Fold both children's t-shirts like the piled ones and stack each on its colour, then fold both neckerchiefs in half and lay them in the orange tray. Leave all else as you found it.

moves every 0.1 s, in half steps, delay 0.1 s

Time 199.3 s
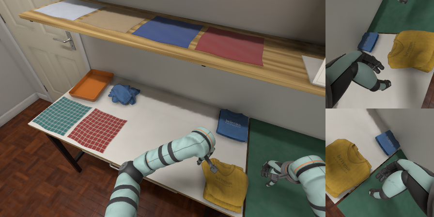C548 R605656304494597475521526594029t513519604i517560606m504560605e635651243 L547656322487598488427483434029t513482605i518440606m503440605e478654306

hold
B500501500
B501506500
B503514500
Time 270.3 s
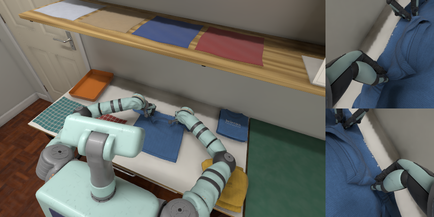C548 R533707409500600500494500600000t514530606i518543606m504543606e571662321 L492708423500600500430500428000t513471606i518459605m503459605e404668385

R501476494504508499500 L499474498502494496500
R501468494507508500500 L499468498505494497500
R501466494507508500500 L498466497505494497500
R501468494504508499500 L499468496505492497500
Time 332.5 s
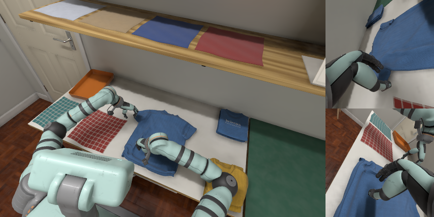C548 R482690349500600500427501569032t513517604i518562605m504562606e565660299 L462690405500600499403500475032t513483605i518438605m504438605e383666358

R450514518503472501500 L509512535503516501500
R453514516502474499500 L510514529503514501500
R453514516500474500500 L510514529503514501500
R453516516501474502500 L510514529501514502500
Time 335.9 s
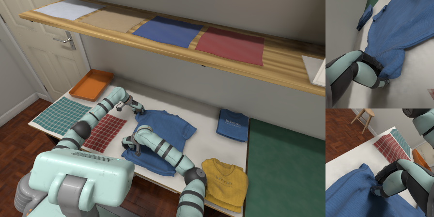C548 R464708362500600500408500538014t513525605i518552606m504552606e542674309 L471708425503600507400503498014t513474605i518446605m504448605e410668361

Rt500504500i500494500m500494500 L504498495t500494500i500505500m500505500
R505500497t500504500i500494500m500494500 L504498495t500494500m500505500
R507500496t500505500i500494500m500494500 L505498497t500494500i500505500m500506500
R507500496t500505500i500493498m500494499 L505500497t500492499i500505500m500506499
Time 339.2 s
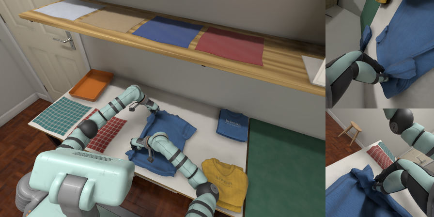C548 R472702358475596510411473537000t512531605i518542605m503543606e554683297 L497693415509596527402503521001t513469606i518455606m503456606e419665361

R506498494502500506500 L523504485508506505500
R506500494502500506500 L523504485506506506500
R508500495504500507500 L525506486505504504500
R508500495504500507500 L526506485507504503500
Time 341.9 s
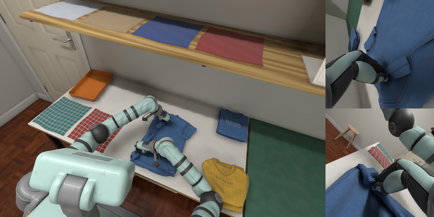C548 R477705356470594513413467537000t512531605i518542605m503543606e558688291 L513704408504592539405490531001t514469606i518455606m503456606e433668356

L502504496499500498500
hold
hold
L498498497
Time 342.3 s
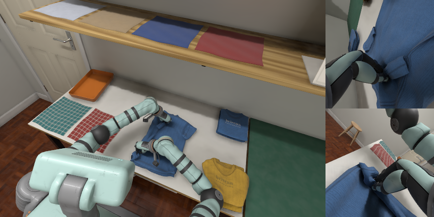C548 R477706356475596511411472537000t512531605i518542605m503543606e558686292 L514706408505592538405492531001t514469606i518455606m503456606e434668356

Rt506541475 Lt505456473i497528484
R497498499498498494500t504531484i497481490m501491494 Lt503467482i498519490m501508494
R496498498494498487500t502508496i499501498m500506498 Lt500491495i499500497m501495498
R494498499493500486500t500490499i500516501m500516500 Lt499510498i500485500m501487499
R496496501496500486500t501487499i499517499m501515499 L496496498t499513499i501486499m501485500
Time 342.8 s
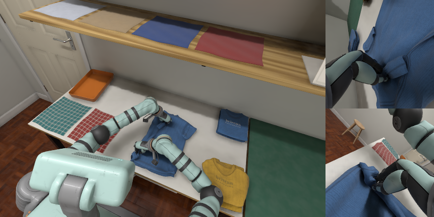C548 R477706356480598508410479537002t512531604i518545605m503547605e558683294 L514706408505592538405492531004t513469605i517452606m503452605e434668356

R496496501496500486500t500485500i500517499m501512500 Lt499515499i501487499m501488500
R494496499495500484500t500493501i500507500m500504500 Lt500507500i500495499m500495500
R496498498495500484500t500498500i500501500m500501500 L496496498i500499500
R497498499494500487500t500501500 Lt500499501i500501501m500501501
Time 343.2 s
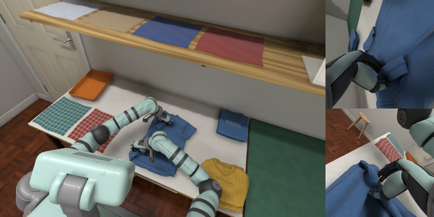C548 R477706356491600504408491538031t513518604i518561605m503560605e556678299 L514706408505592538405492531030t512482604i518439605m503439605e433668356

R496496501494500487500t500501500 Lt501492499i500502500m500501500
R496496498496500486500 Lt501484497i499507499m500504499
R506498494 L506496494t502480495i499511497m500506498
R518498491499500498500 L514496488t501490498i500506499
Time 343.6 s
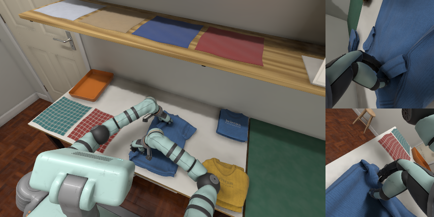C548 R477707356501600500407501538029t513519604i518560605m504560605e554673303 L514706408505592538405492531016t513471603i517444604m503442605e433668356

R524498489 L518496488t500499500i500501500m500502500
R523496487 L520498487t499504502m500501501
R523496487 L518498488t499505502i500498501
R521498489 L517496489
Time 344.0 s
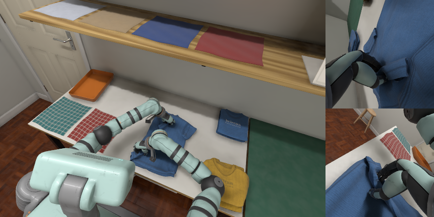C548 R482707354501600500408501538029t513519604i518560605m504560605e557673301 L518706406504592538405492531009t513468602i517447604m503445604e437668355

R521498489 L517496489t500503501
R523498487 L518496488
R524498489 L517498486
R520496490 L516494487t500502500i500499500
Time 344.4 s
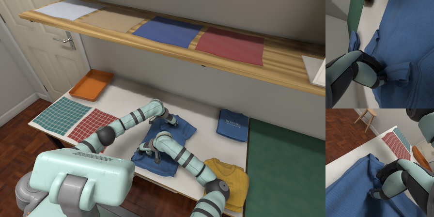C548 R487707352501600500408501538029t513519604i518560605m504560605e562673297 L523706404505592538405492531013t513471604i517445605m503446605e441666353

R513488491 L511486491
R508478495 L506478494
R507474496 L503474493t500501501
R504474495501500502500 L503474493t500509501i500496501m500495501
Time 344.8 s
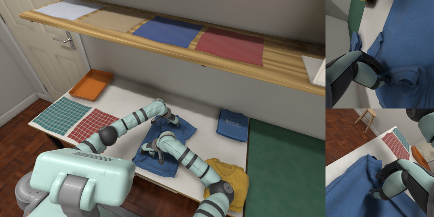C548 R490704350501600500408501538029t513519604i518560605m504560605e564671295 L526704403504592538405492531015t513473604i517445605m503446605e444664352

R505474497 L503474493t500508501
R507476496 L503476493
R502484496 L501484494m500498500
hold
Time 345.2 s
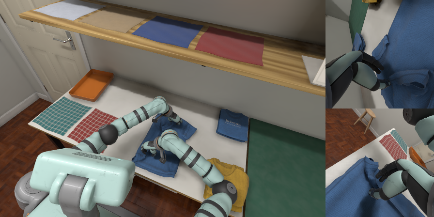C548 R492699350500600500408500538029t513519604i518560605m504560605e566668295 L527699402504592538405492531027t513480605i517441606m503441606e445661352

hold
L496496498
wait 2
L497496495
hold
R511492498500502500500 L490490495497500499500
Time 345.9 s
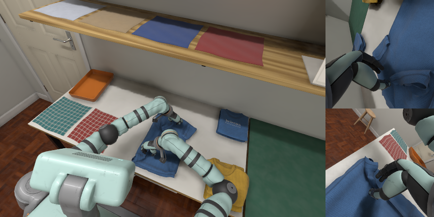C548 R492699350500600500408500538029t513519604i518560605m504560605e566668295 L527699402505592538405492531027t513481605i517441606m503440605e445661352

R529484497500504500500 L477482491494502499500
R541478497500506500500 L468476488493502497500
R544476498500506500500 L465474487492502495500e463504520
R544476498500506500500 L466472489491502497500
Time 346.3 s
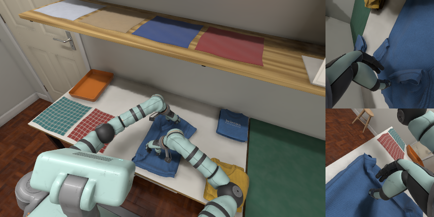C548 R500695350500600500409500542029t513519604i518560605m504560605e571665290 L522695400507594534406495533027t513481605i517441606m503440605e438663356

R547476498500506500500 L468474488491502497500
R547478498500504500500e517494479 L468476488491502497500
R547476498500504500500e516494480 L467474490491504497500
R545482504499508498500 L460480483489502498500
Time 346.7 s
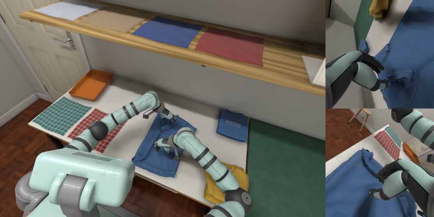C548 R509691350499600500411499545029t513519604i518560605m504560605e575663286 L516690398509596528406499534027t513481605i517441606m503440605e432663358

R548490514499510498500 L450488471488502503500
R549494523500510500500 L443492463487502506500
R550494525500512500500 L440494463484502505500
R550494525502512499500 L439496461484502505500
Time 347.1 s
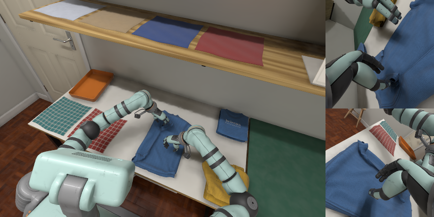C548 R522689354499600500415500552029t513519604i518560605m504560605e578661282 L503688391508598518407501536027t513481605i517441606m503440605e418667361

R551494527502512499500 L439496461486502507500
R551494524499512498500 L440496463486502507500
R551494524499512498500 L440496463486502507500
R550496525502512499500 L439496461486502507500
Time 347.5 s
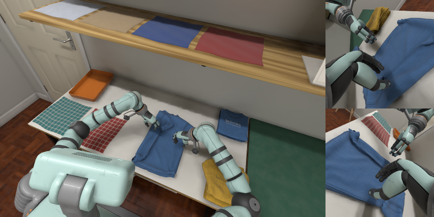C548 R532689360500600499419500559029t513519604i518560605m504560605e579660282 L491688383504599509407500537027t513481605i517441606m503440605e409668361

R550494525502512499500 L442494462484502505500
R542498528502512499500 L445500460489502505500
R532506534503510498500 L452512452
R525512541505508497500 L457520449
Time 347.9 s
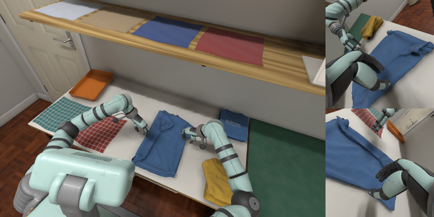C548 R543689366500600500425500566029t513519604i518560605m504560605e578659282 L479688374500600501408500538027t513481605i517441606m503440605e396668360

R523512542508508497500 L459522448
R522512541508510497500 L458522446
R522512541507510496500 L458522446e457524478
R522512541507510496500 L459522448
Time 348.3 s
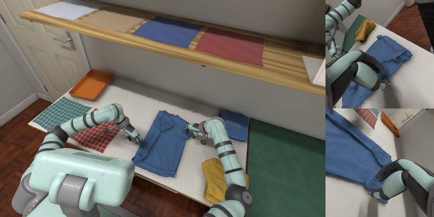C548 R548693376501600504430498571029t513519604i518560605m504560605e575661287 L470694363500600501408500538027t513481605i517441606m503440605e384672356

R522514541506510498500 L459522448
R517510530506506498500 L469516460
R506502513 L485506481
hold
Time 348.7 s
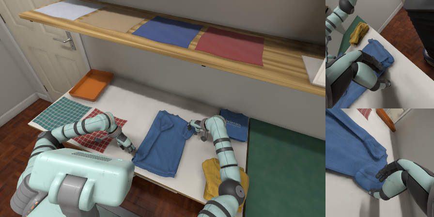C548 R553696384503600508433496574029t513519604i518560605m504560605e570662292 L462698354500600501408500538027t513481605i517441606m503440605e374676351

L501498497498500501500
hold
L503500498499502503500
L507508496503502508500
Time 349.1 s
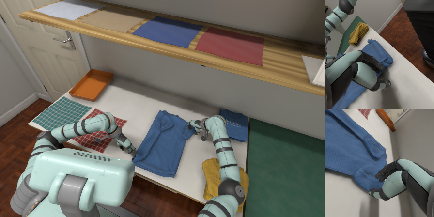C548 R553696384503600508433496574029t513519604i518560605m504560605e570662293 L462698353499600500408499538027t513481605i517441606m503440605e374676351

L508516495507502510500
L508516495507504510500
L508516495505504511500
L509516492505502511500
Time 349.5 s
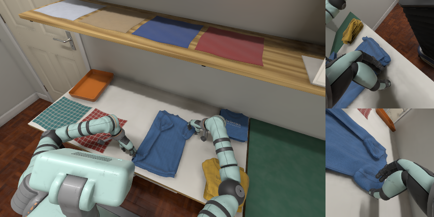C548 R553696384503600508433496574029t513519604i518560605m504560605e570662293 L464702353492600504409491540027t513481605i517441606m503440605e377675353

L511512491503502508500
L515504490
L520500490
L520500487
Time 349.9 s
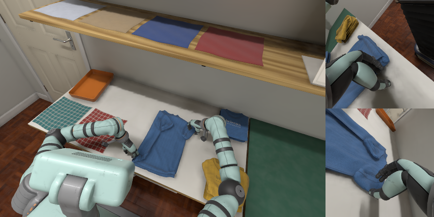C548 R553696384503600508433496574029t513519604i518560605m504560605e570662293 L467705351487599505410486541027t513481605i517441606m503440605e382676354

L518500488
L520498487
L521498489
L520500490
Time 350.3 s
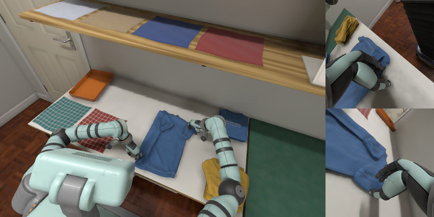C548 R553696384503600508433496574029t513519604i518560605m504560605e570662293 L472705349487599506410486541027t513481605i517441606m503440605e388677356

L518500488
L518498488e523512499
L518498488
L517498489
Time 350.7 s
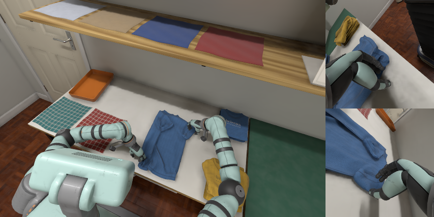C548 R553696384503600508433496575029t513519604i518560605m504560605e570662293 L477706346487599505410486541027t513481605i517441606m503440605e392678356

L517498489
L518498488
L518498488
L517498489
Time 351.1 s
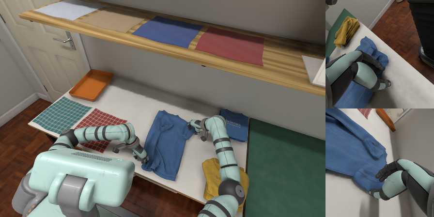C548 R553696384503600508433496575029t513519604i518560605m504560605e570662293 L480706344487599505410486541027t513481605i517441606m503440605e396679356

L518498488
L518498488
L513498491
hold
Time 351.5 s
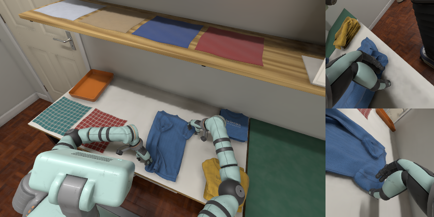C548 R553696384503600508433496574029t513519604i518560605m504560605e570662293 L484706342487599505410486541027t513481605i517441606m503440605e400679357

hold
hold
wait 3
L498498501
hold
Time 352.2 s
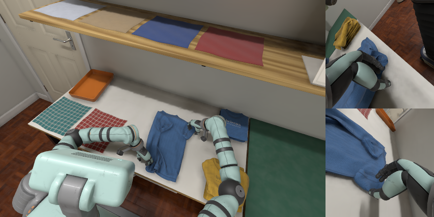C548 R553696384503600508433496574029t513519604i518560605m504560605e570662293 L485706342487599505410486541027t513481605i517441606m503440605e401679357

L499498498
hold
L501494497t500501500i500499500m500499500
L507484496501498497500
L513472494499498496500
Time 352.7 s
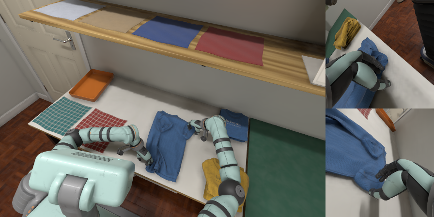C548 R553696384503600508433496574029t513519604i518560605m504560605e570662293 L485706342488599505410486541028t513481605i517440606m503440605e401679357

L516466492497498495500t500501500
L519468492496498493500
L536476489497498492500
L554484484498498494500e555508497
